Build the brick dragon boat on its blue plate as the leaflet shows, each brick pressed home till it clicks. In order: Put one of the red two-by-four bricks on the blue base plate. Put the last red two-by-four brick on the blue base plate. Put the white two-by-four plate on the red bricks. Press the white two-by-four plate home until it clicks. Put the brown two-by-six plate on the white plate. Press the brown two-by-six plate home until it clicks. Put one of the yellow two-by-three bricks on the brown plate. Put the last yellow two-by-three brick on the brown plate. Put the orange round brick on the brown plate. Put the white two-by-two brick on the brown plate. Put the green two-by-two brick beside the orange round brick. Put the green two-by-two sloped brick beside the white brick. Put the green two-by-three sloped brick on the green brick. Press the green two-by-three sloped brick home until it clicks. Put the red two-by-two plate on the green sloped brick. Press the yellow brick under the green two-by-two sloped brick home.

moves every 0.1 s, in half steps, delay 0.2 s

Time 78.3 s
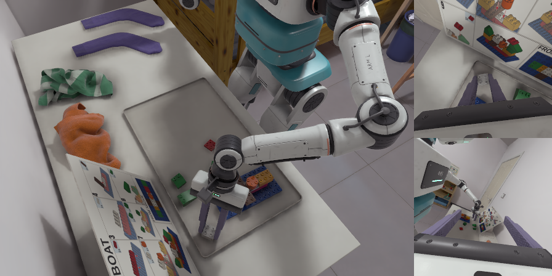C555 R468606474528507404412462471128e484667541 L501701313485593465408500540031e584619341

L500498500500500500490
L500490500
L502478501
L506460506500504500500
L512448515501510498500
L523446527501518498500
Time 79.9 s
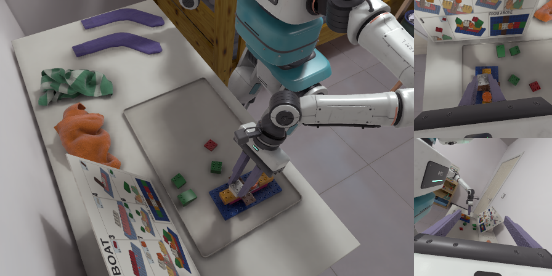C555 R468606474528507404412462471128e484667541 L521683338468593480447500585030e616606346

L508514513502508501500
hold
L502504501
hold
hold
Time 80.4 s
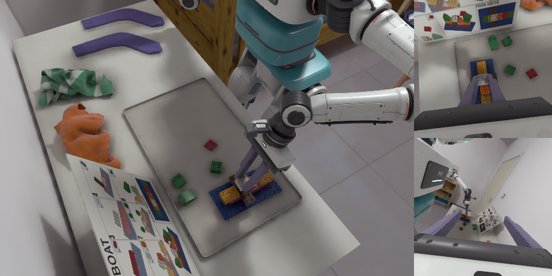C555 R468606474528507404412462471128e484667541 L524685342466592483454499589030e619605348

hold
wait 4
L498512499
L498524499
L500520500
L502510501
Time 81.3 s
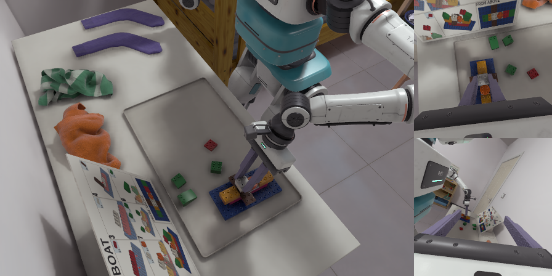C555 R468606474528507404412462471128e484667541 L523688342466593483454499589030e618605347

L502508501
L500510500
L500510500
L500510500
L500518500
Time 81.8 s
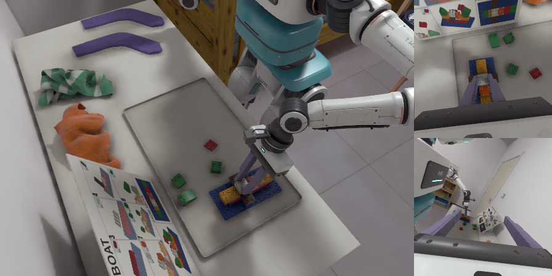C555 R468606474528507404412462471128e484667541 L524691342466592483453500588030e618606347

L500528500
L500524500
L500524500501500498500
hold
hold
L500516500
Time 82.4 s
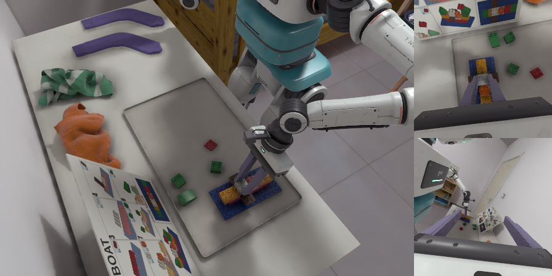C555 R468606475528507404412462472128e485667541 L524691342466592482453500589030e618606347

L500506500
L500502500
L500500500500500500516
hold
hold
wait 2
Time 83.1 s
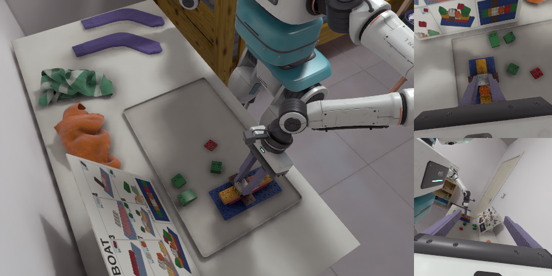C555 R468606474528507404412463471128e484667541 L524691342466592482453500589030e618606347

hold
L500498500
L500490500
L499480502
L497470505501504498500
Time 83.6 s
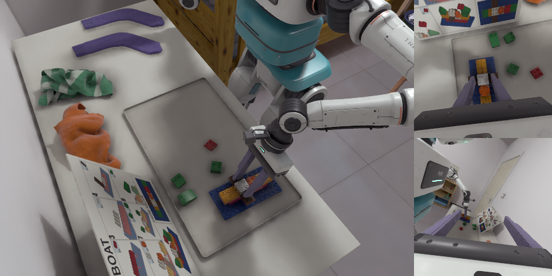C555 R468606474528507404412462471128e484667541 L524690342466592482453500589046e618605347

L492462509499510497500
L485468519501516496500
L477480528501524496500
L469490535502530494500
L466496540502532494500
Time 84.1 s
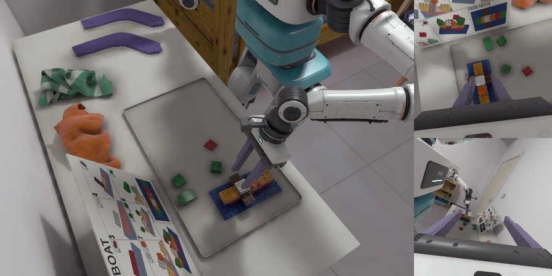C555 R468606474528507404412462471128e484667541 L520682346467593487465501594046e616606346

L466504542501534496500
L468510541501536496500e460510485
L466518540502536497500e456508487
L467526538501534498500
L474538535501528498500
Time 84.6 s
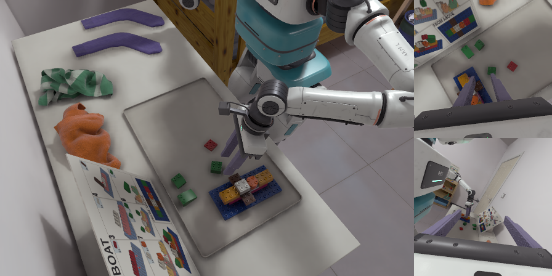C555 R468606474528507404412462471128e484667541 L511684357469595498498501600046e605609342

L480542525501522498500
L488534514502512501500
L496524507502504501500
L499514502
hold
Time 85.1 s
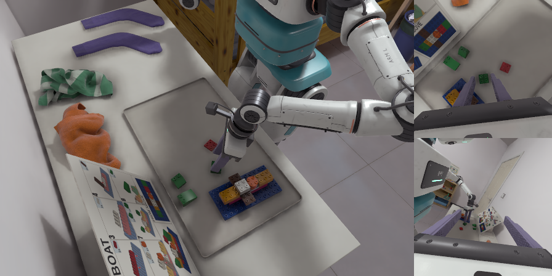C555 R468606474528507404412462471128e484667541 L506693363470595505515500599046e597613341

hold
hold
L500510500
L502522501
L502528501
L500528500
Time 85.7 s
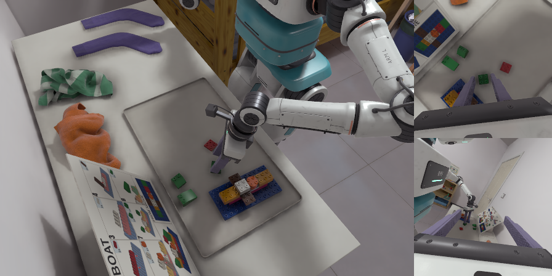C555 R468606474528507404412462471128e484667541 L506696363470595505515500599046e597614341

L500520500
L500512500
hold
hold
L500500500498502499460
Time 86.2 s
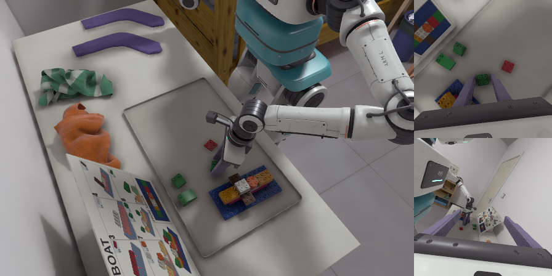C555 R468606474528507404412462471128e484667541 L506701363470595505515500599046e596616341

L500500500498502499460
L500500500500500500460
L500500500500500500466
L500498500
L500490500
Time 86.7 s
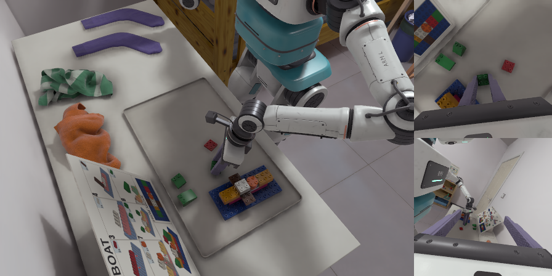C555 R468606474528507404412462471128e484667541 L506701363470595505515500599030e596616341

L501480498
L505464496500496500500
L513448495500490500500
L534442489501482498500
L553444483501474498500
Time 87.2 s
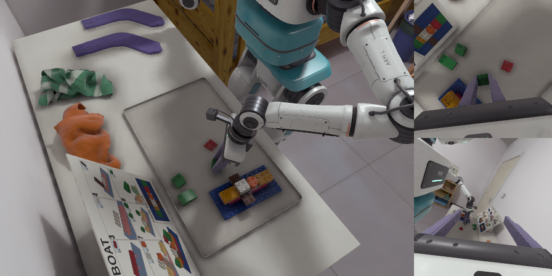C555 R468606474528507404412462471128e484667541 L507695363470595504513500599030e599613341

L562458479501470498500
L565470479501466498500
L566480477499466497500
L566486477498466499500
L565496479500466500500
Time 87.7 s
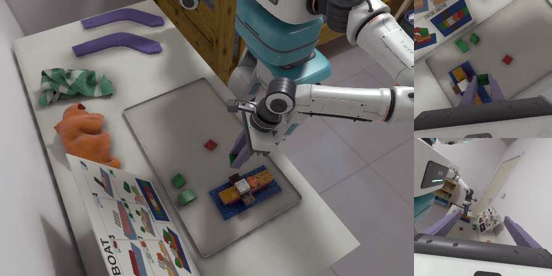C555 R468606474528507404412462471128e485667541 L523683357471596496486500599030e617605347

L561504481500468500500
L553512483500474500500e547488530
L542520485499480502500
L524522490499488502500
L512520496500494500500
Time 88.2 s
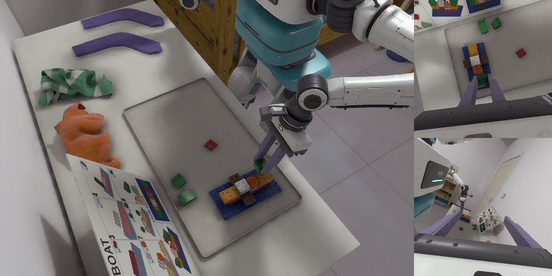C555 R468606474528507404412463471128e484667541 L539683352473595487458500591030e631600355

L504512498
hold
hold
hold
hold
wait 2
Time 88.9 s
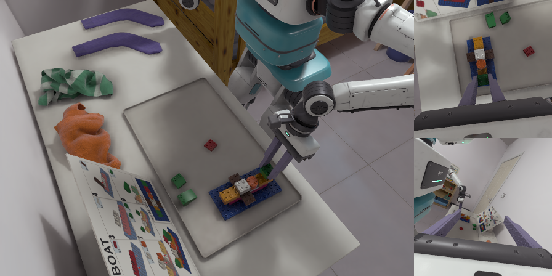C555 R468606474528507404412462471128e484667541 L542687351473595486454500589030e631600356

L498504499
L497510501500498500500
L497510501
L500508500
L500510500
L500512500
L498518499
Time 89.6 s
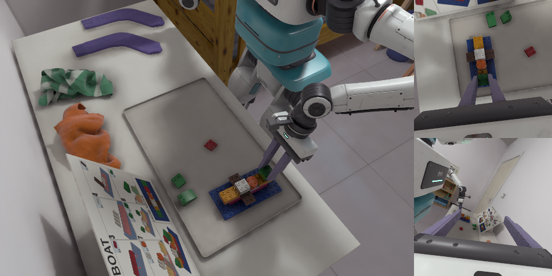C555 R468606474528507404412462471128e484667541 L541689351473595486453500588030e630600355

L498526499
L498524499
hold
hold
L500514500
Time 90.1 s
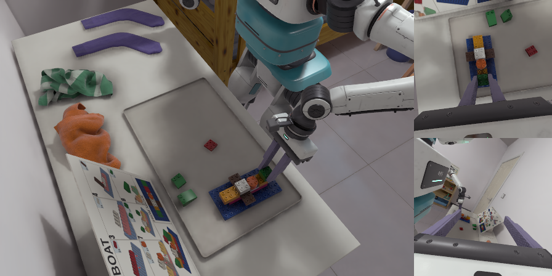C555 R468606475528507404412462472128e484667541 L541690351473595485453500588030e630600354

L500506500
L500502500
L500500500500500500516
hold
hold
hold
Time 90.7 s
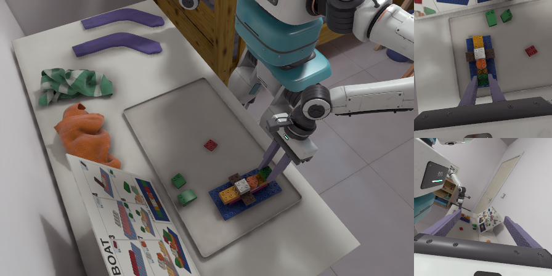C555 R468606474528507404412462471128e484667541 L541690351473595485453500588030e630600355

hold
hold
L500498500
L500490500
L499482502
L494476501501504498500
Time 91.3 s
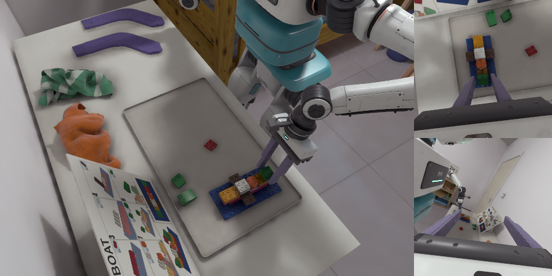C555 R468606474528507404412462471128e484667541 L541689351473595485453500588046e630600355

L488472499501508498500
L476476500501514498500
L463484501501522498500
L451490501501528496500
L444494501501532496500
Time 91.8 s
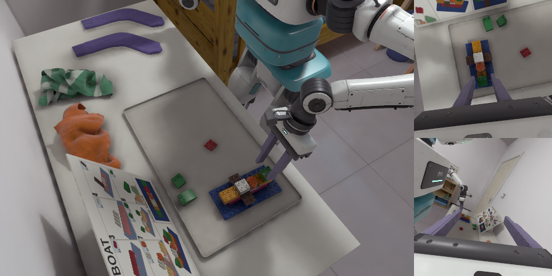C555 R468606474528507404412462471128e484667541 L537683351473596489461500592046e627601353

L441496501502534497500
L441498501503536499500
L441500501503536499500
L442502500500534500500
L441504501500534500500
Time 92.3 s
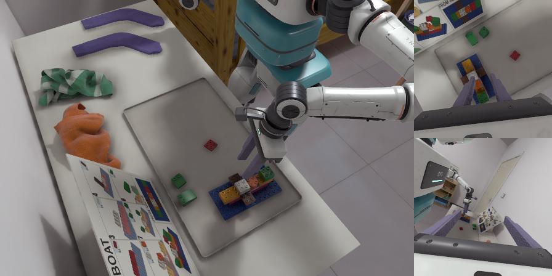C555 R468606474528507404412462471128e484667541 L522682352474597499493499600046e612607344

L443504502502536501500e444506484
L443506502502536504500e447508489
L442506500502534504500e443512491
L443510502502534504500
L441508501501534506500
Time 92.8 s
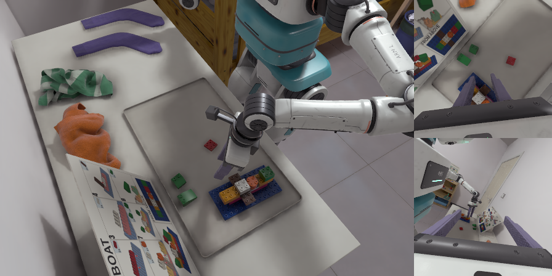C555 R468606474528507404412462471128e484667541 L505683352474596510527498596046e596611340

L441512501501534506500
L441514501501534506500
L442516500501534506500
L445520499502534508500
L453524502502528508500
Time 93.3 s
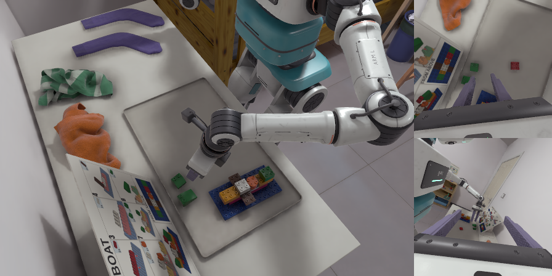C555 R468606474528507404412462472128e484667541 L489686352475595520557497582046e579615340

L463526501501522506500
L476524500499514504500
L488520499499506502500
L497512498499502502500
hold
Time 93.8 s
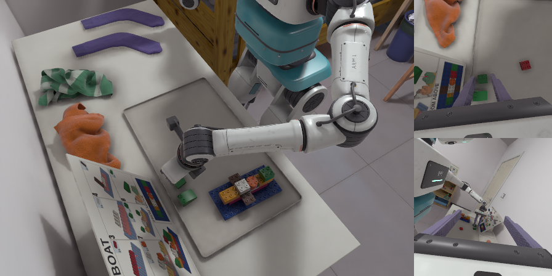C555 R467606474528507404412463471128e484667541 L479693352476593527573499568046e569620342

L500500500
hold
hold
L500512500
L499524502500502500500
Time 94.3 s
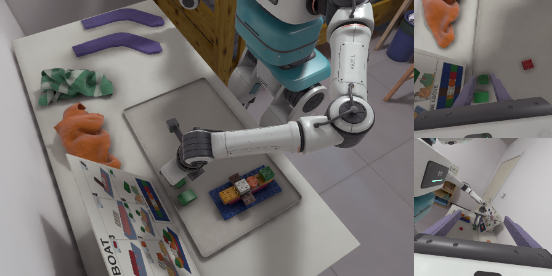C555 R468606474528507404412462471128e484667541 L478694352475593526573500568046e569620342

L499532502
L500532500
L500522500
L500512500
hold
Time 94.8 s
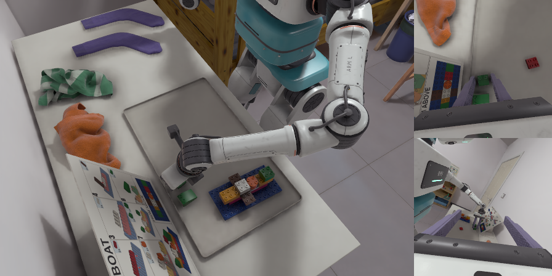C555 R468606474528507404412462471128e484667541 L478701353476593527574500567046e568623343

hold
L500500500500500500460
L500500500500500500460
L500500500500500500460
hold
L500500500500500500469
hold
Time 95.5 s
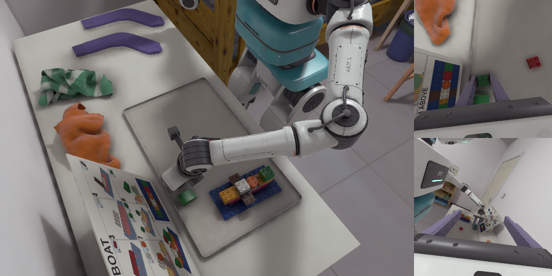C555 R468606474528507404412462471128e484667541 L478701353476593527574500567031e568623343

L500498500
L500490500
L501478498500498500500
L508466496499492497500
L514460493498484496500
L521462490498476496500
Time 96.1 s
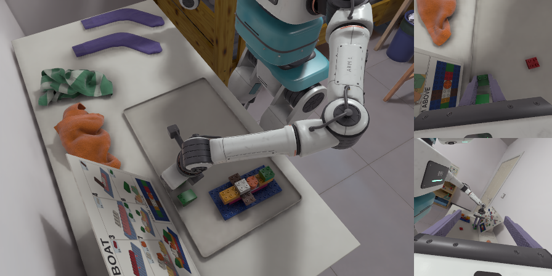C555 R468606474528507404412462471128e484667541 L479698352476593526573500568031e569621343

L528470487499470494500
L532476485499466494500
L533480484498464496500
L533484484498464496500
L535486485498464496500
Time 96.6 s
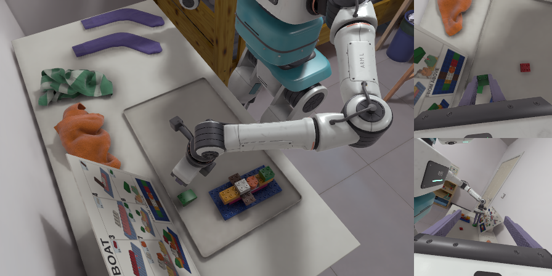C555 R468606474528507404412462471128e485667541 L486689349474595517552499585031e579616340

L535490485499464497500
L532492485498464499500
L532492485498464499500
L532492485498464499500
L533494484499464502500
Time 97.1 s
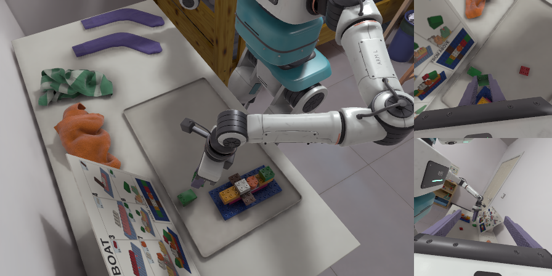C555 R468606474528507404412462471128e485667541 L495686345471596505519500598031e590613340

L533496484499464502500
L533498484501464503500
L533500484499464504500
L532500485499464504500
L532502485499466504500
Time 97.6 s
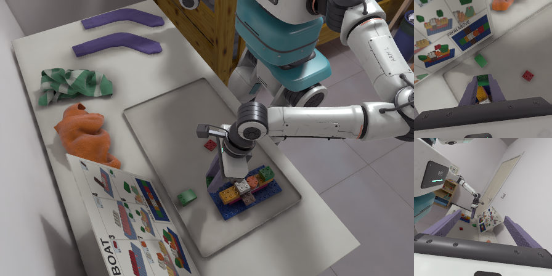C555 R468606474528507404412462471128e485667541 L504685340470595494484501599031e600611341

L528506487499470504500
L522508489499476504500
L516508491499482504500
L509510497499490502500
L504508498500496500500
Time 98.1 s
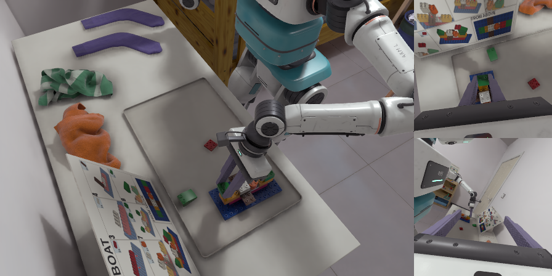C555 R468606474528507404412462471128e484667541 L512686336468594485457500590031e607609343

hold
hold
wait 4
L501504498
L501510498
L501512498500498500500
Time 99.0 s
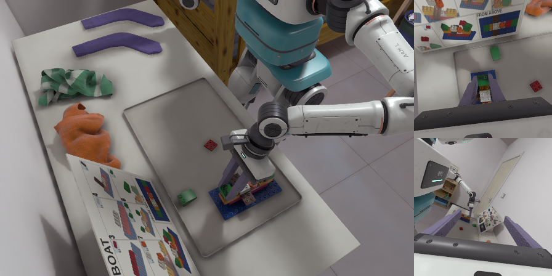C555 R468606474528507404412462471128e484667541 L512687336468593484454500589031e607609343

L500510500
L500510500
L500512500
L500518500
L500526500500500500500
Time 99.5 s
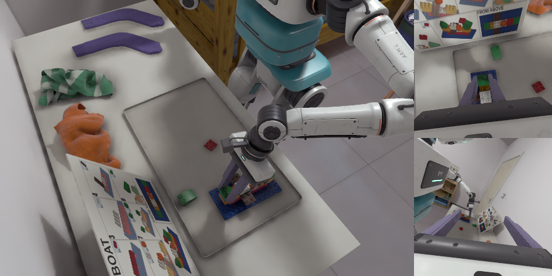C555 R468606474528507404412462471128e484667541 L512689336468593483454500589031e607610343

L500524500
L500524500
hold
hold
L500516500
L500506500
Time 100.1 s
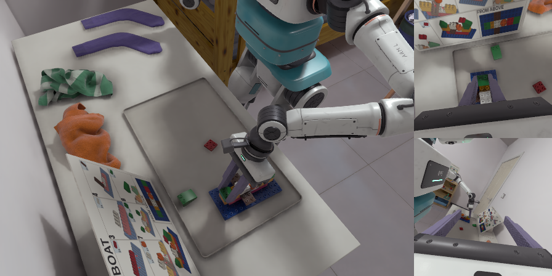C555 R468606475528507404412462472128e485667541 L512690336468593483453500589031e607610343

L500502500
L500500500500500500510
L500500500500500500507
hold
hold
hold
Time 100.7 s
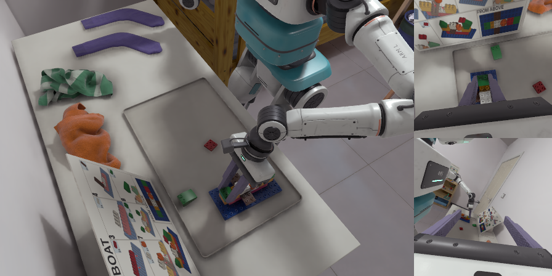C555 R468606474528507404412463471128e484667541 L512690336468593483453500589031e607610343

hold
L500498500501500498500
L498494499506500487500
L497488498511500476500e451500486
L497486501515500471500
L498482499515500471500
